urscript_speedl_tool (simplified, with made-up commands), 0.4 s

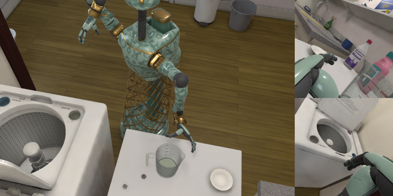R -261 1004 1142, 0 100 0, -73 0 -69, 81, tips 13 -10 103, 18 89 104, 3 90 105. L 185 1222 650, -53 2 -85, -85 0 53, 81, tips 13 31 88, 17 -110 90, 3 -111 90. Camera 2161, 2 80 60, 100 -3 0

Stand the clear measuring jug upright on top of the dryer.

halt
